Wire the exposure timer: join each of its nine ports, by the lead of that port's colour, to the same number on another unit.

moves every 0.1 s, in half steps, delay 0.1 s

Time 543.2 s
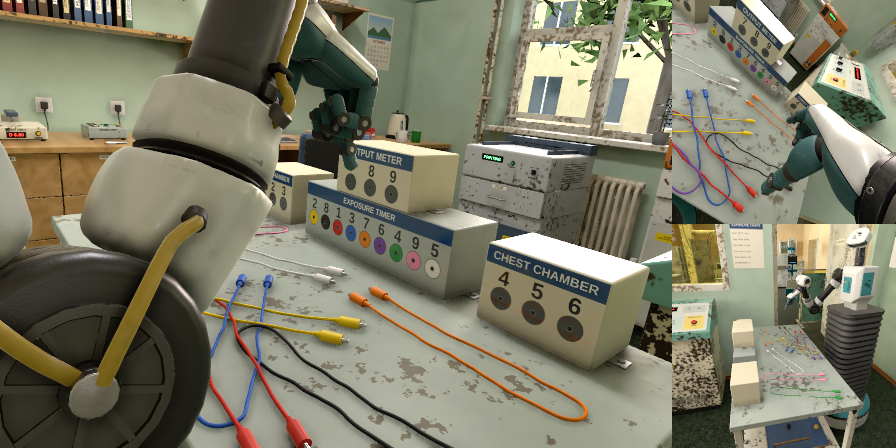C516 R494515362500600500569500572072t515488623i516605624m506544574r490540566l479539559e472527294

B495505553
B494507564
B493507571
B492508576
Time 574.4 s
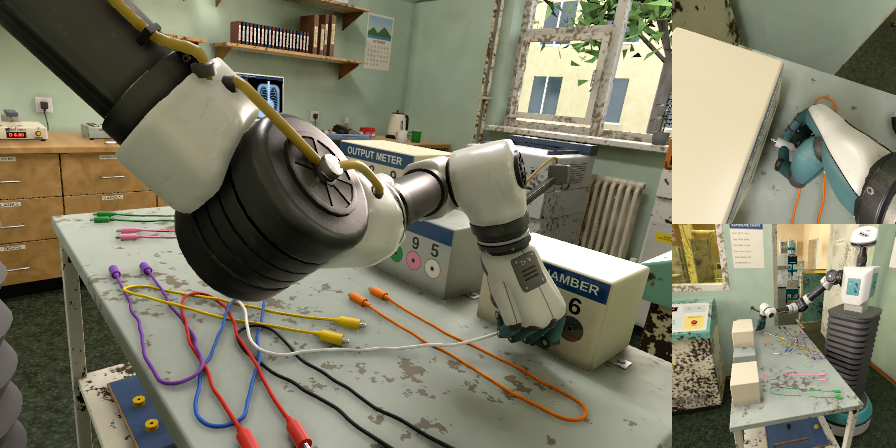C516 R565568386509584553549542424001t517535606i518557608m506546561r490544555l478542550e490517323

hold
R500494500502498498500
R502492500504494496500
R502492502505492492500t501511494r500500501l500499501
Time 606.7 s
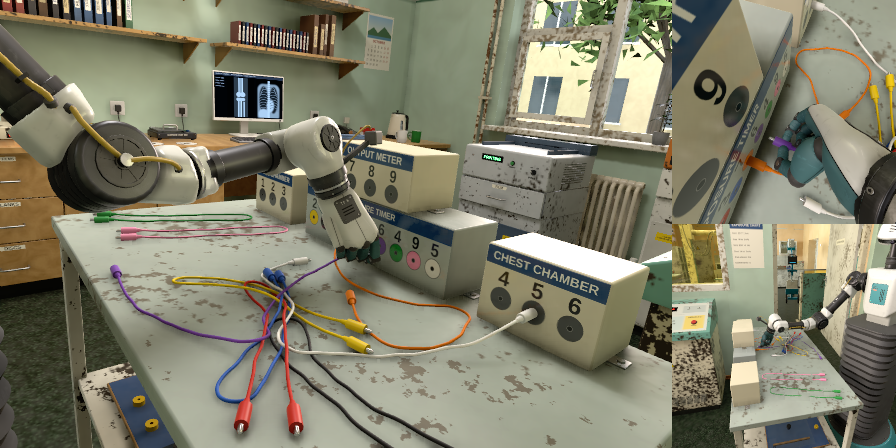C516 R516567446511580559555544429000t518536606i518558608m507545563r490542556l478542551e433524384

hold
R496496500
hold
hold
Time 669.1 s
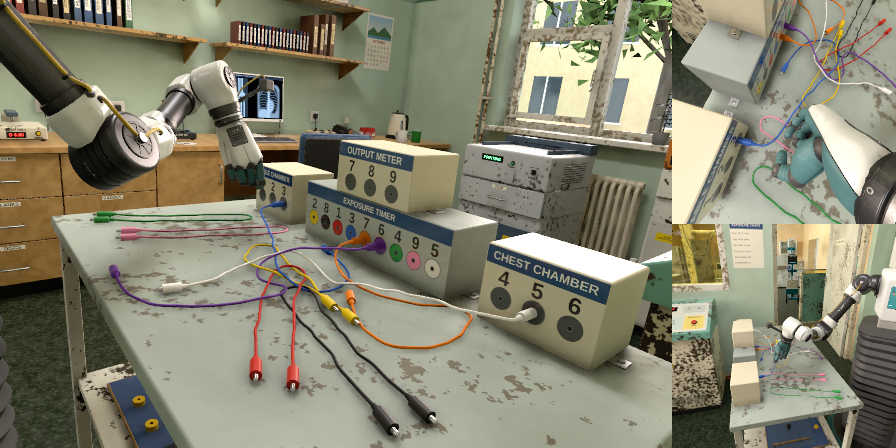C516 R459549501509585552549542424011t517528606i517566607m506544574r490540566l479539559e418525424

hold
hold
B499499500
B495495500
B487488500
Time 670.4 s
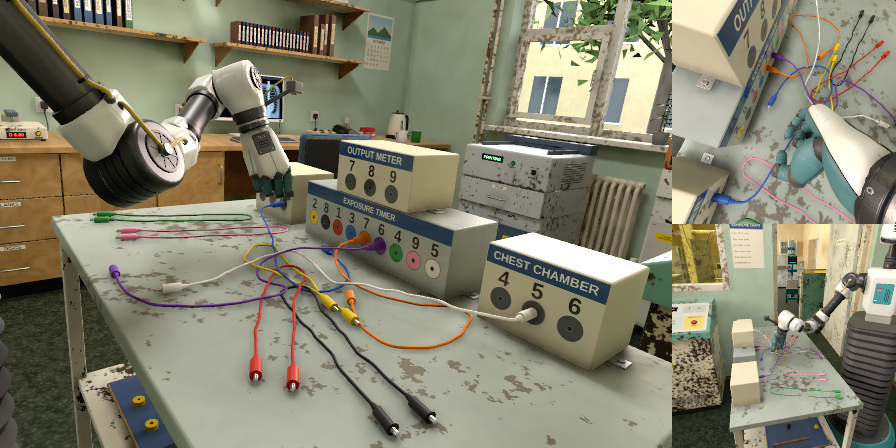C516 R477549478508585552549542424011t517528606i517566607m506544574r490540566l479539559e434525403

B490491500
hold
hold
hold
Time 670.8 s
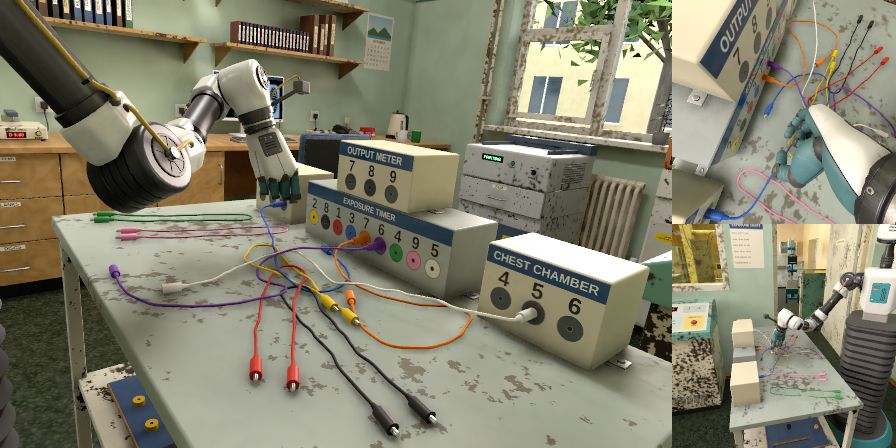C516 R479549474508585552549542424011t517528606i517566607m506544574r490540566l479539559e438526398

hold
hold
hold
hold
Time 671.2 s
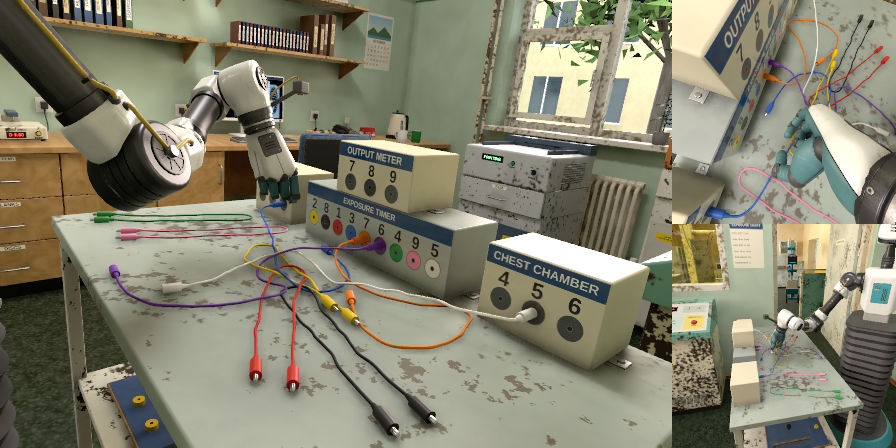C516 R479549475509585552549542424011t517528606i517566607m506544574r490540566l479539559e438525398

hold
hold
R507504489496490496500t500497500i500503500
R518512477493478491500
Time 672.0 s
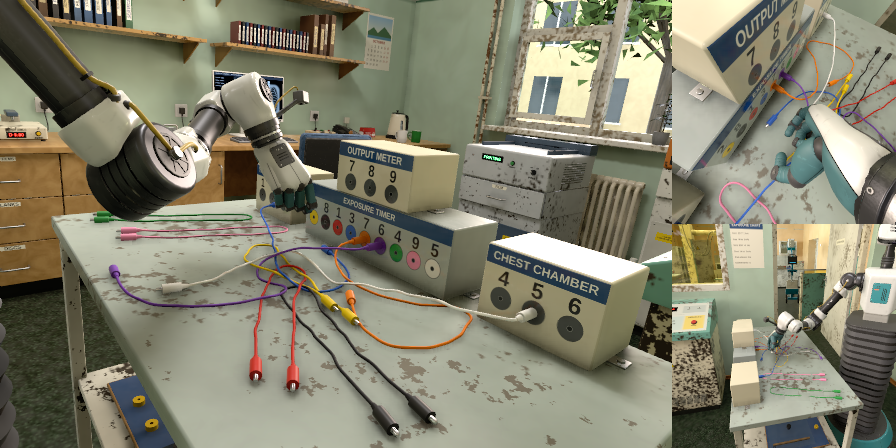C516 R484553470505588548567532433016t517525606i517568607m506544574r490540566l479539559e442525390

R543534466490444473500
R543534464492444473500
R539530467496450474500
R533526471500456476500
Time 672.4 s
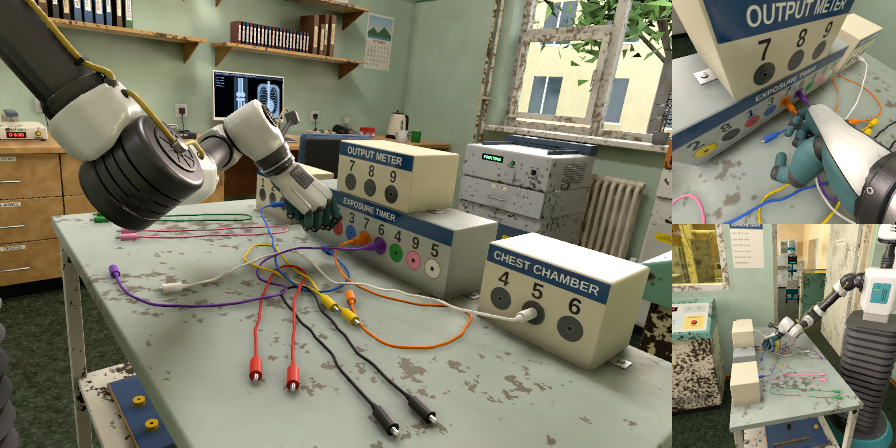C516 R493561463504591542592514462016t517525606i517569607m506544574r490540566l479539559e449523373

R526520478502466482500
R517514483501476488500
R509506493501486494500
hold
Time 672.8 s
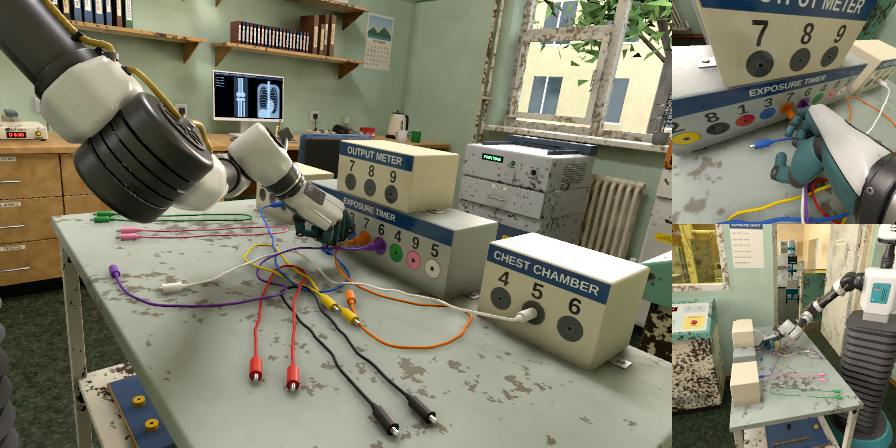C516 R500566458505590543599500488016t517525606i517569607m506544574r490540566l479539559e454516361

hold
hold
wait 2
R498498502
hold
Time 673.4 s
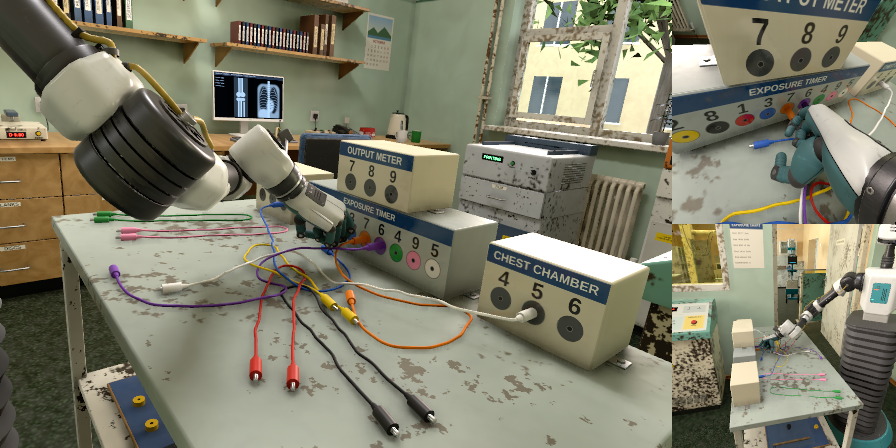C516 R500566458505590543599500489016t517525606i517569607m506544574r490540566l479539559e455515360

hold
hold
R501506514
R501514530500502498500
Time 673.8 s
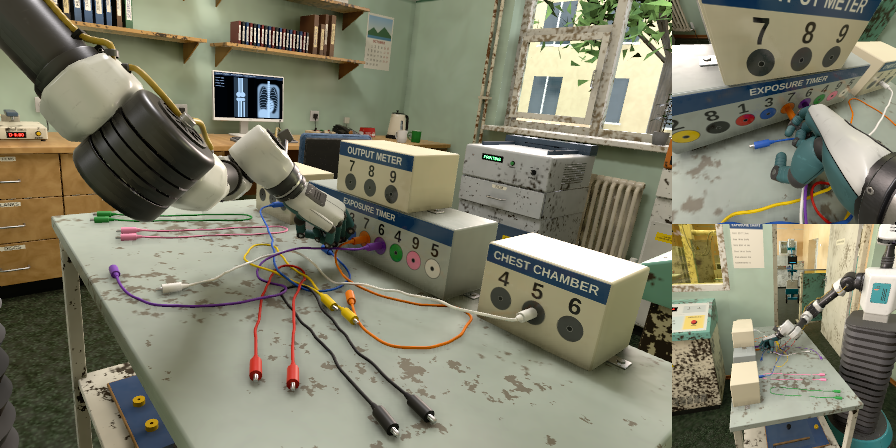C516 R500566458505590543599500489016t517525606i517569607m506544574r490540566l479539559e455516361

R502524542
R500526542
R499528532
R498526520
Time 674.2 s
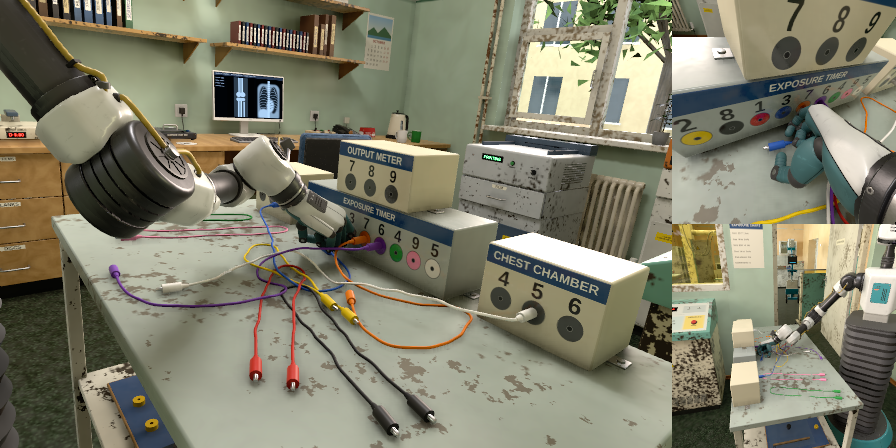C516 R501571466506590543599500488016t517525606i517569607m506544574r490540566l479539559e447524370

R499520508
R500512502
R498504500
R498500500
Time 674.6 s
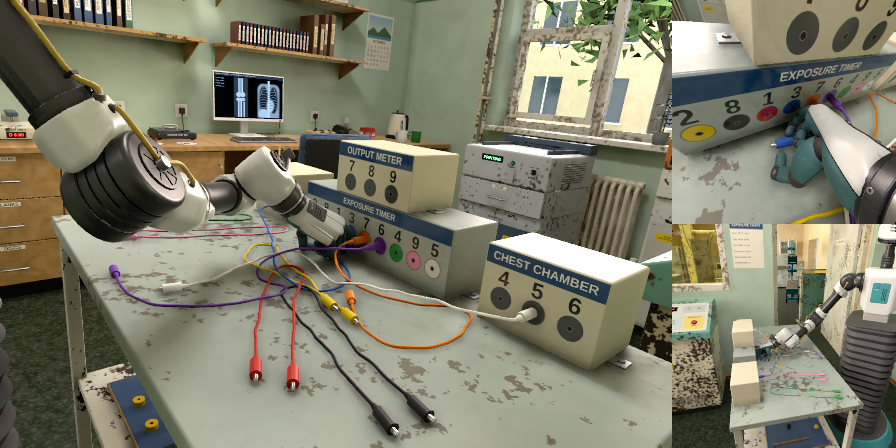C516 R501576468506590543599500488016t517525606i517569607m506544574r490540566l479539559e444527374

hold
hold
hold
Rt500505500i500495500
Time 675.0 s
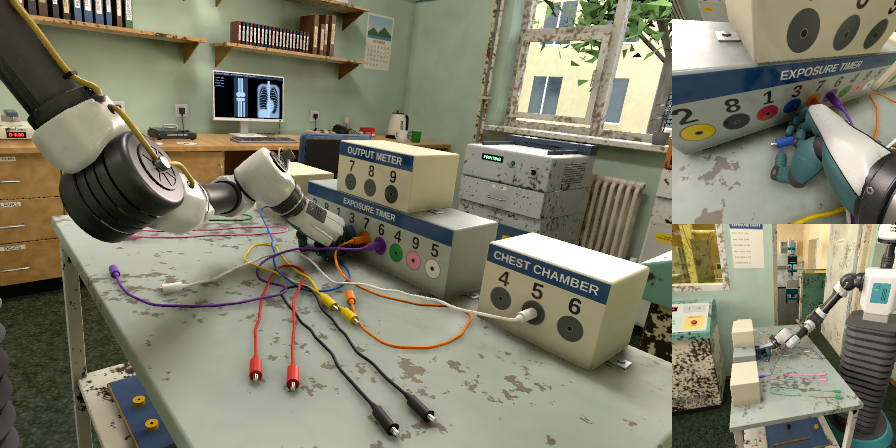C516 R501576468506590543599499488016t517525606i517569607m506544574r490540566l479539559e443527374

hold
hold
Ri500495500
Rt500500499i500497499
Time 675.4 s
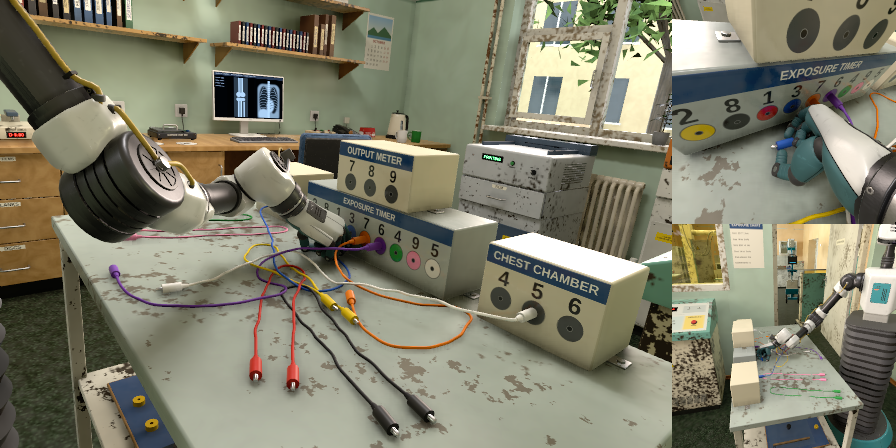C516 R501576468506590543599499488010t517529606i518565608m506544574r490540566l479539559e443527374

Rt501508496i502490495m500500497r500501498l500500498
Rt501512495i502488494r500500497
Rm500500497l501500497
Rt501509497i501492498m500500497r500500497
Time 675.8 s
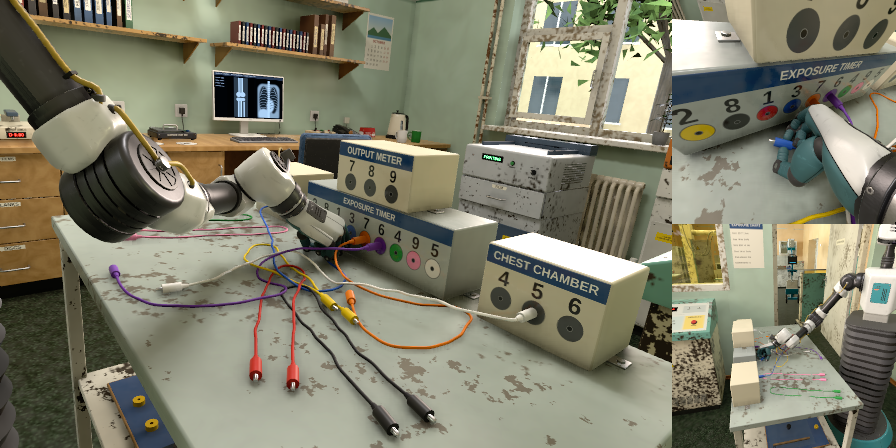C516 R501576468506590543599499488002t518533605i519558605m506544571r490540564l479539557e443527374

Rm500500497r500500497l501501498
Rt501509496i502491497m500500497l500500498
Rt501511495i502490495m500500497r500500497l500500498
hold
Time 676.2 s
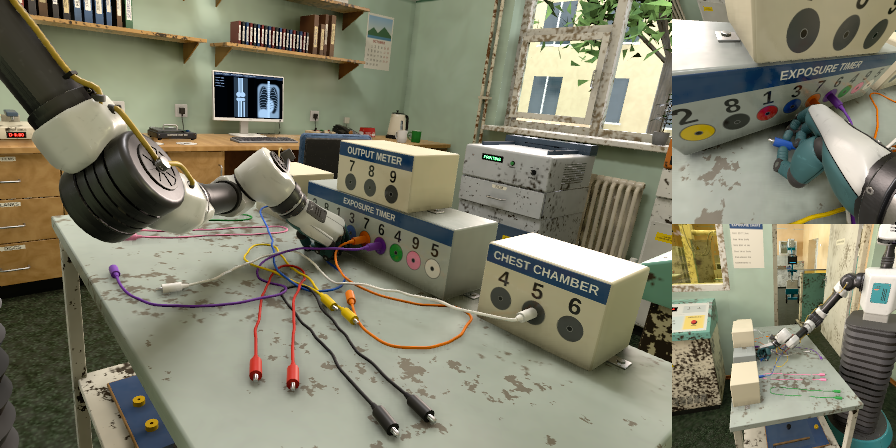C516 R501576467506590543599499488001t518534606i519558607m506544568r490540561l479540555e443527374

R498492500i501489495m500500497r500501497l500501498
R498472500500502500500
R496446498500508498500
R491430489497524494500m500501498r500501498l500501498
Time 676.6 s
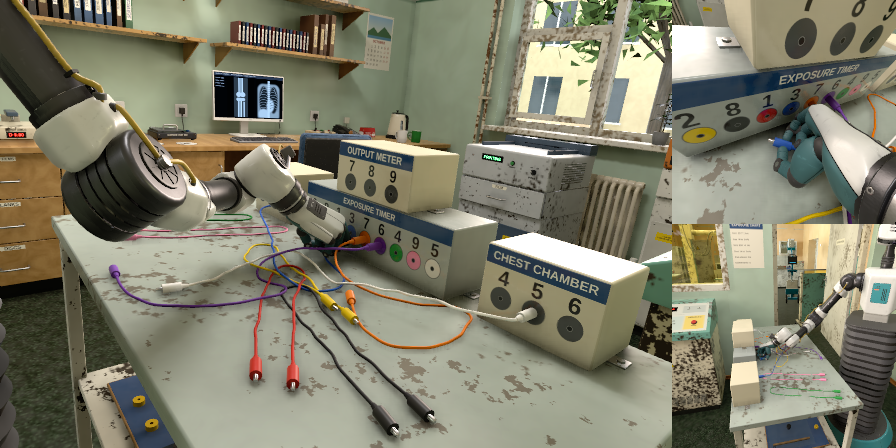C516 R501575467506590543599500487001t518534606i518557607m506544565r490541558l479540553e444526374

R486430477493542489500
R479440468491558485500t501513493i502488493r500501499
R477456464487566485500t501515491i503486491r499502499
R481474466485570487500t502518489i502484489
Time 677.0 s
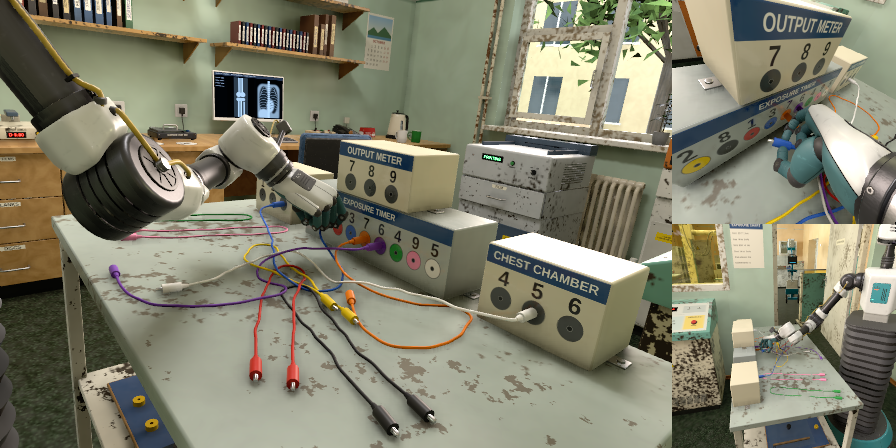C516 R499561462525590535590491458002t518534606i523557607m506545563r490542556l478541551e442528377

R490488475483570489500t503520487i498483488
R510518495485556491500t504522486i502480486
R529540515489540493500t504524484i504478484
R534546523494520497500t504522485i504480485
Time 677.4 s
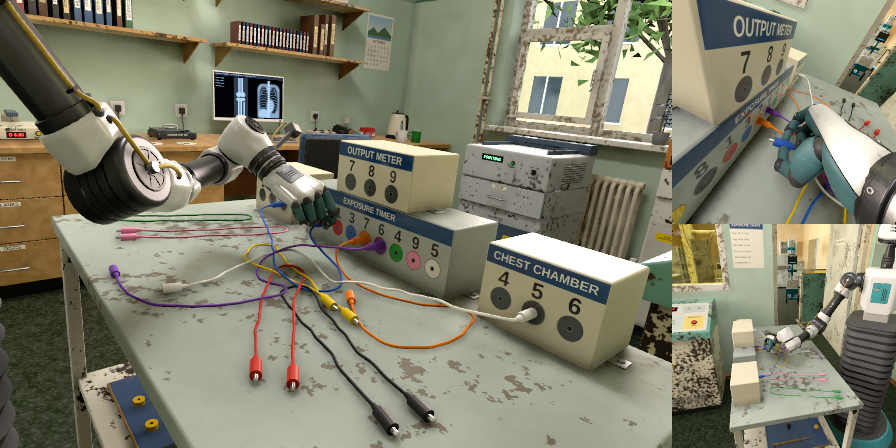C516 R499560458541590514567481428001t517535606i519557607m506545563r490543556l478542551e433530395

R524534520498508500500i504479485
R513518511t504523485i505478484
hold
Rt502520488i504481487
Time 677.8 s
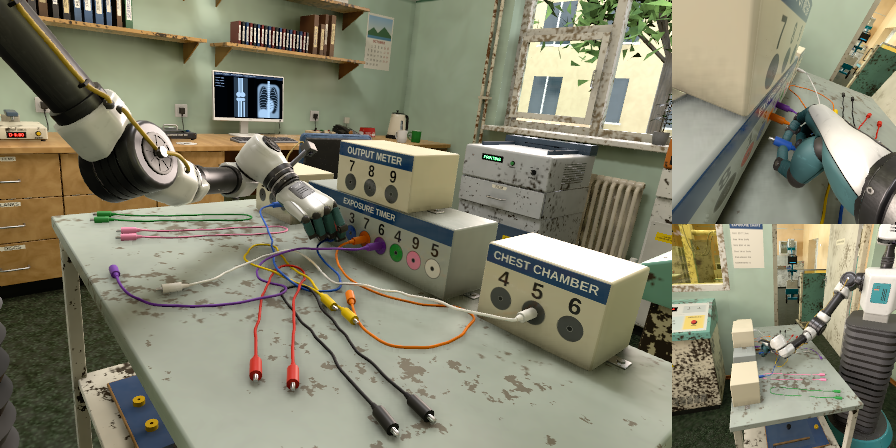C516 R505568461543590507559478423001t519535606i519557607m506545563r490543556l478542551e431526407

Rt501515491i503485490m500501498r500501498l500501499
Rt501511494i503488493
Rt501510495i502489494m500501499r500501499
R498496498m500500501
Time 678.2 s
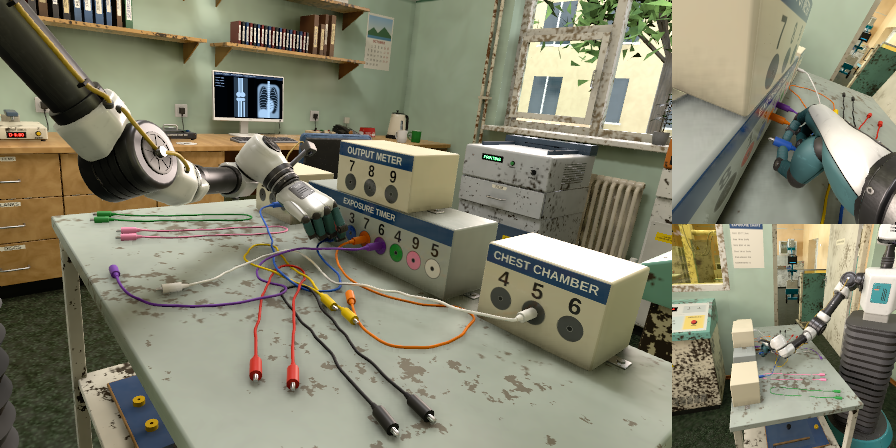C516 R505568461543590507560478423002t518535606i518557607m506546561r490544554l478543550e431526407

hold
R498494496
Rt501511494i501489493r500500501l501499501
hold
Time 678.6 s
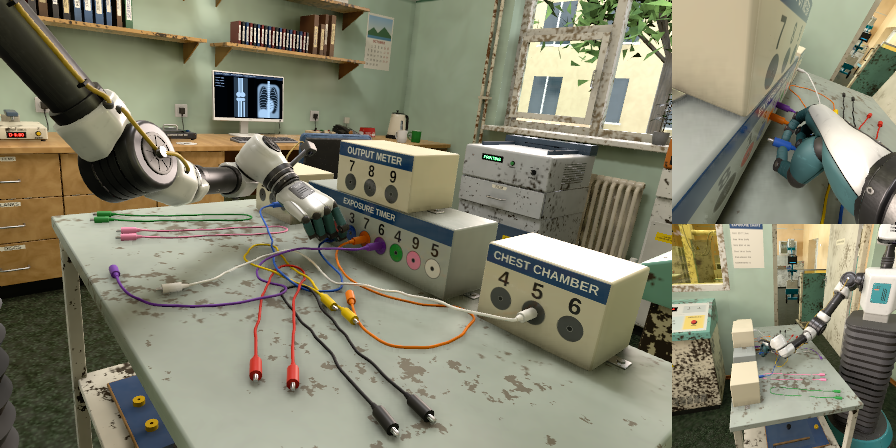C516 R505568461543590507560478423002t518534606i520557608m506546562r490544555l478543550e431526407

hold
hold
R504496500500502498500
R510494503
R514494503500502498500
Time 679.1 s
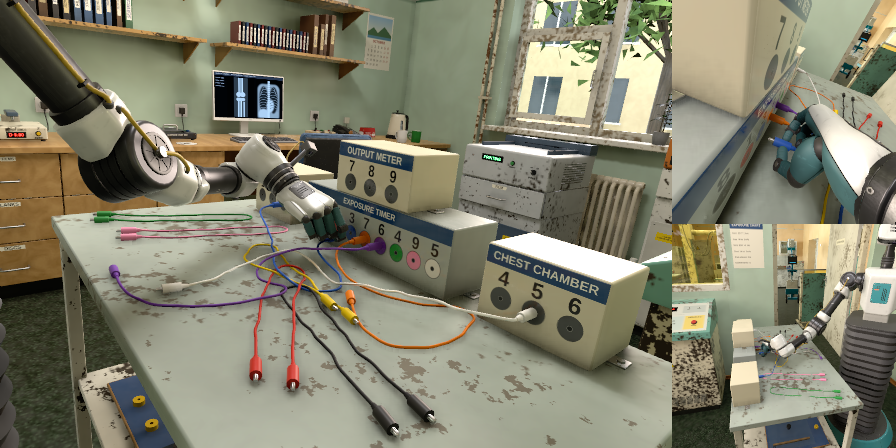C516 R505568461543590507559478423002t518534606i519557607m506546562r490544556l478542551e431526407

R514494503500502500500
R512494503
R510494505
R504494504
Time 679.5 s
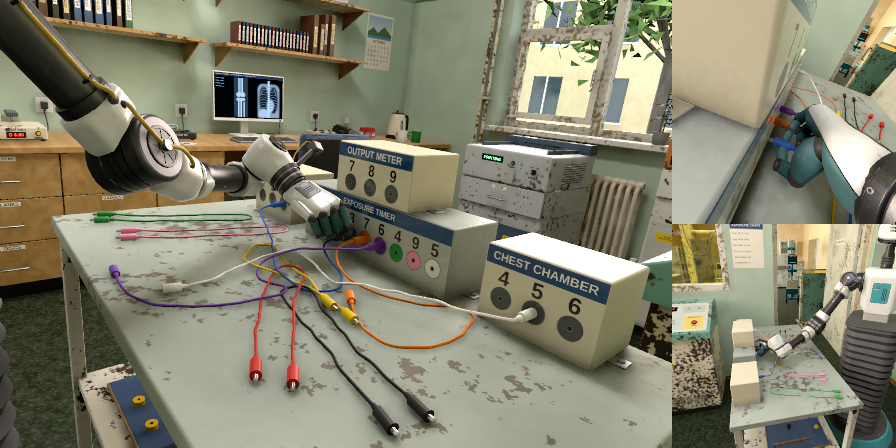C516 R508567462543590506558477422002t518534606i519557607m506546562r490544556l478542551e432524410

R500490504
R498490504t501514493i503487492
R500492504t501516491i503485490
R502494504t502518490i504483488
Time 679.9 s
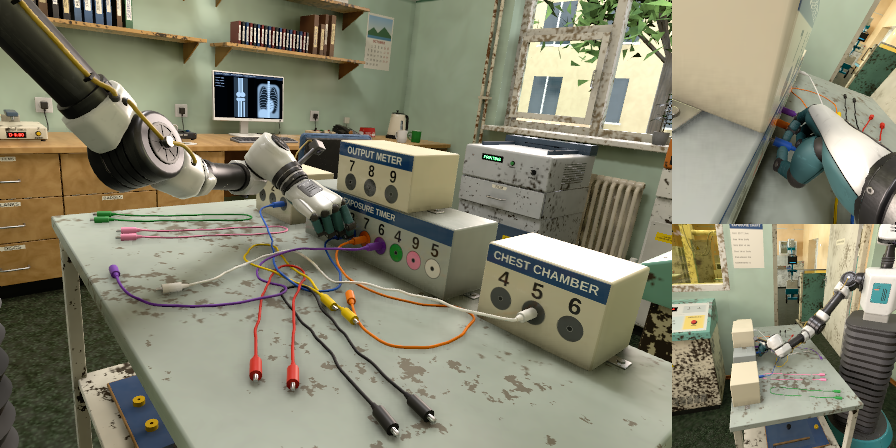C516 R509567463543590506558477422002t518534606i519557607m506546562r490544556l478542551e432523411

R504496504502502498500t502520488i504481486
R505494506502506498500t503522486i505479484
R507494511502510496500t503523485i505478483
R511492515502510498500
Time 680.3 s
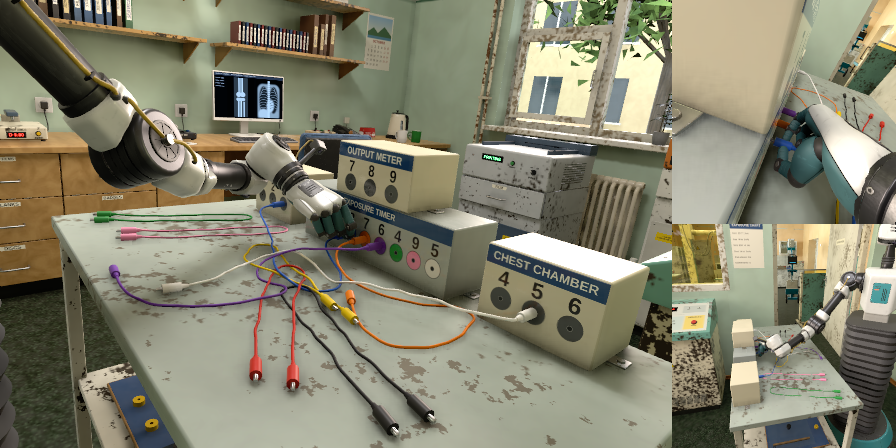C516 R509567463544590506557478421001t518535606i519557607m506546562r490544556l478542551e432522413

R511492515502506498500
R513490515
R513490513
R511492511i505478484
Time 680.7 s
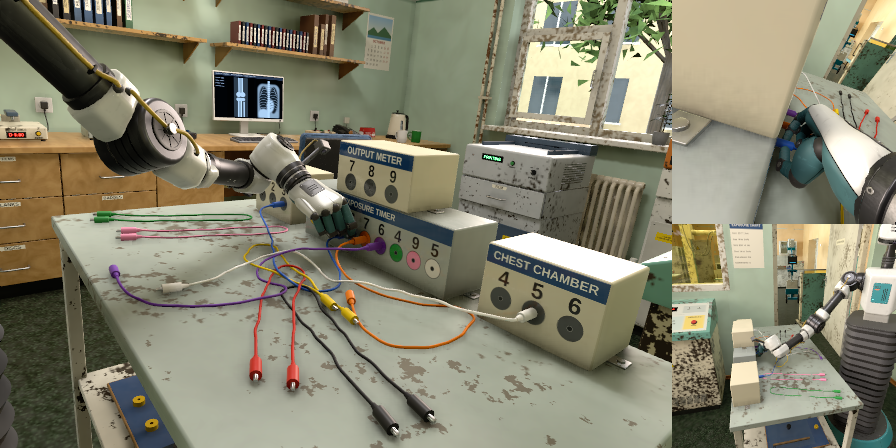C516 R510567464545589504552478418001t515536605i519557607m506546562r490544556l478542551e432519417

hold
hold
R500494504
R494494499
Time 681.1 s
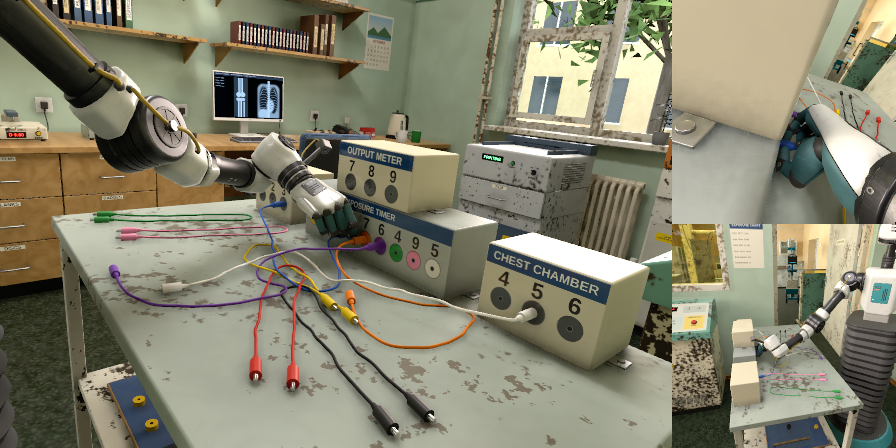C516 R511567465545589504552478418001t515536605i518557607m506546562r490544556l478542551e432518418

R492496497
hold
R494494499
hold
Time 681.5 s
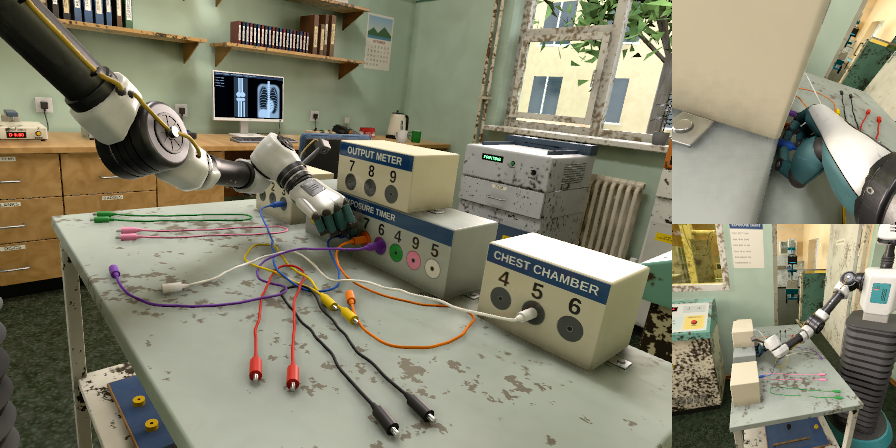C516 R510567465545589505552478418001t516535606i519557607m506546562r490544556l478542551e432520416

hold
Rt502513493i502488493
Rt499500500i500499500
Rt500498500i499502500
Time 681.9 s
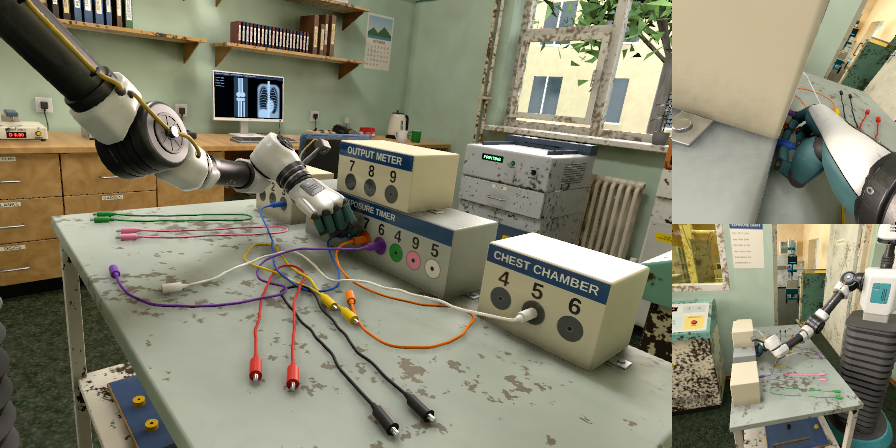C516 R510567464545589504552478418001t517535606i522558608m506546562r490544556l478542551e432520416

Rt499495501i496503499
Rt500493501i498506499m500499503r500499502l500499501
Rt500495500i498506499m500498507r500498506l501498505
Rt501498500m500498508r500499504l500499504
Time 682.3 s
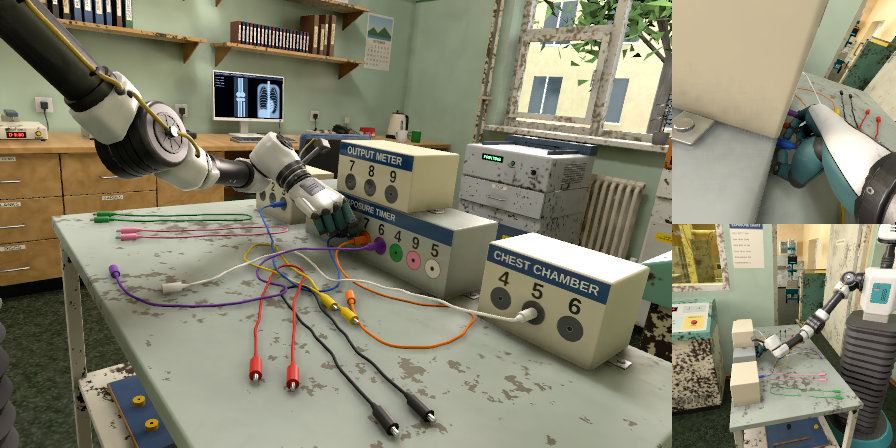C516 R510567465545589505552478418010t516529607i518563608m506545564r490543557l478541551e432519416

Ri500501500m500499507r500497504l501498504
Rm500500505r500498504l500499504
Rm500500504r500499504l501499504
Rr500501503
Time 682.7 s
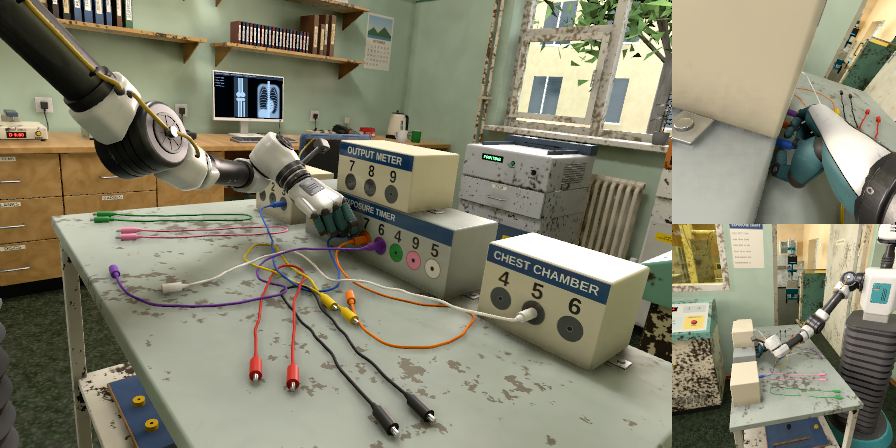C516 R510567465545589505552478418011t517528607i518565607m506543572r490540562l479539556e432520416

Rr500500502
hold
R496492498l500500501
R490480497
R480462496
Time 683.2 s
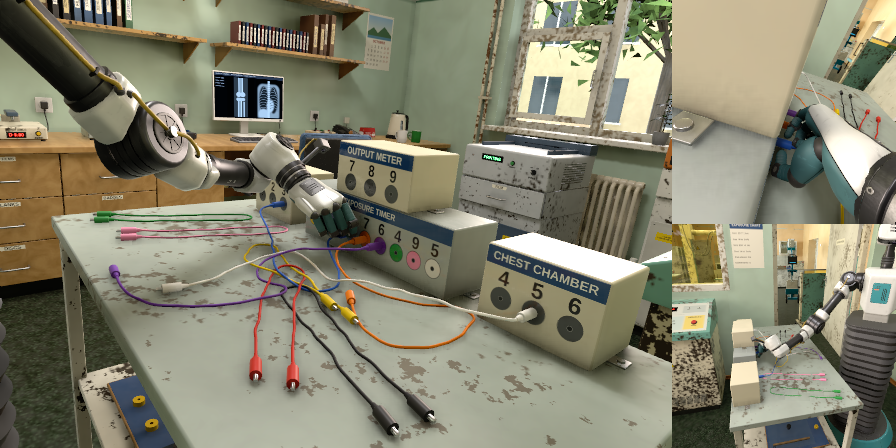C516 R510566465545589505552478418011t517528607i518565607m506543574r490540566l479539559e432520416

R471452489495492510500
R463450483486478523500
R464460477477464536500
R468474477472456542500
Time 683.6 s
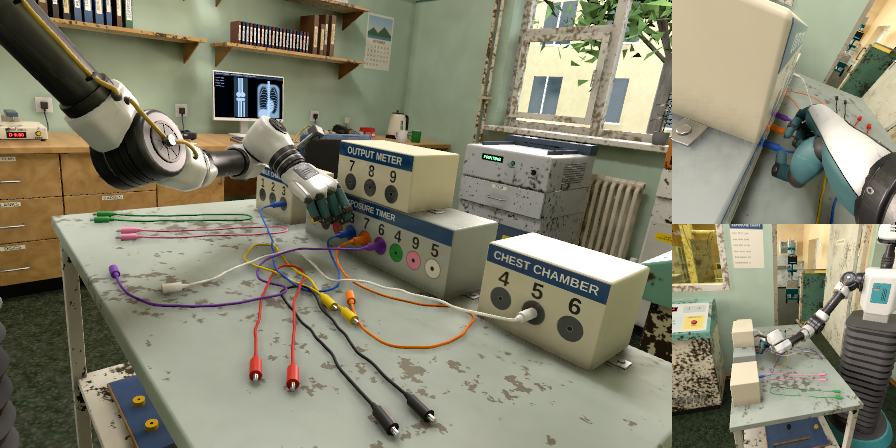C516 R506560464541591504556478420011t517529607i518565607m506543574r490540566l479539560e433523410

R474484478470450542500
R477486482471446540500
R481486484473442536500
R481488486475440534500
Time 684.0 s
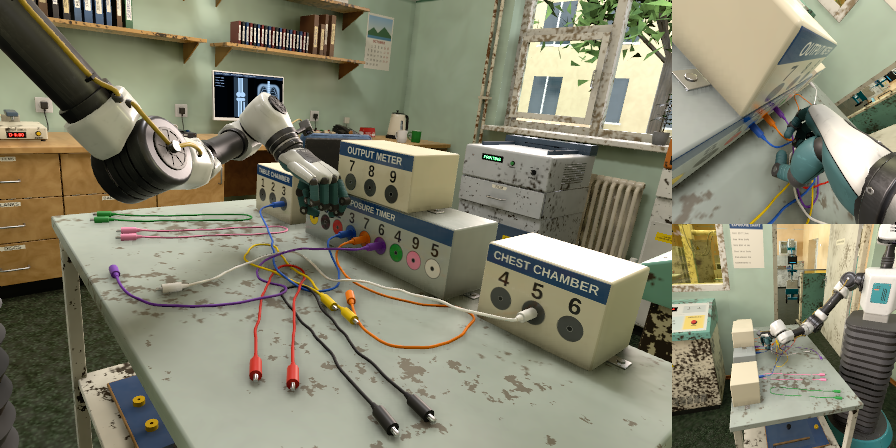C516 R498556459512599493586486450011t517529607i518565607m506543574r490540566l479539560e438524402

R481490486475438534500
R483490490477438532500
R483490492477438530500
R483492492477436530500
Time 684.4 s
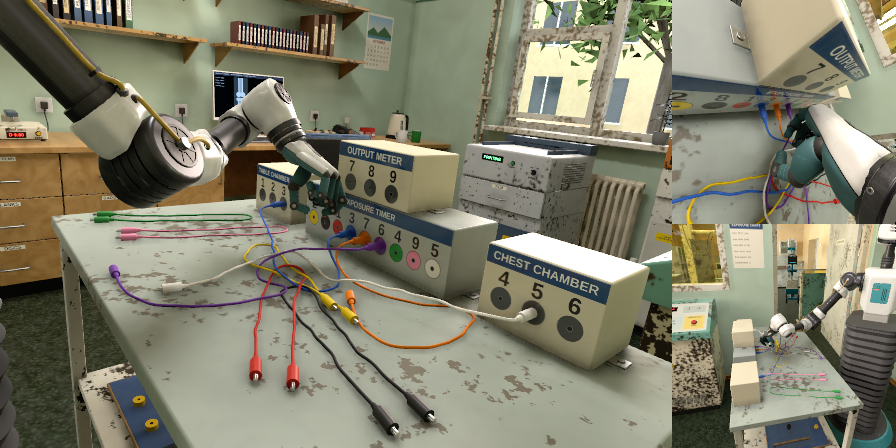C516 R494554456495597477600503491011t517529607i518565607m506543574r490540566l479539560e444523395

R483492492480436528500
R484490495482436529500
R486488497483434529500
R488488499486434527500
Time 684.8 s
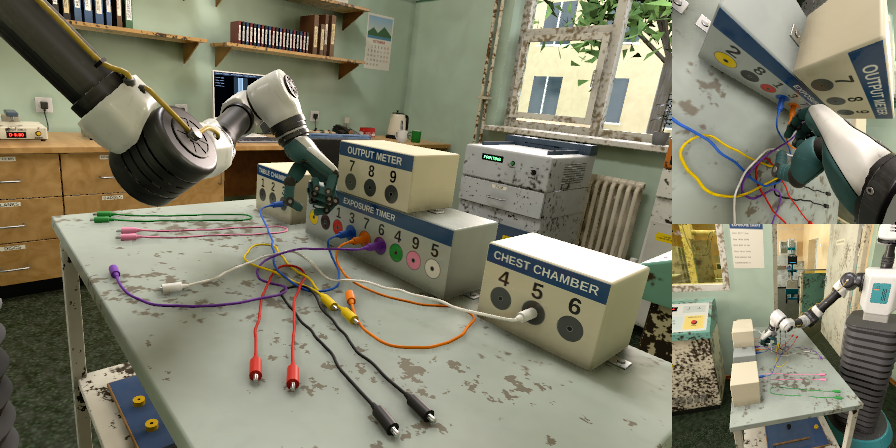C516 R491553454490591459591525532011t517529607i518565607m506543574r490540566l479539560e449520391

R488488501488434527500
R488488501492434527500
R492488501494436526500
R494490499496436526500
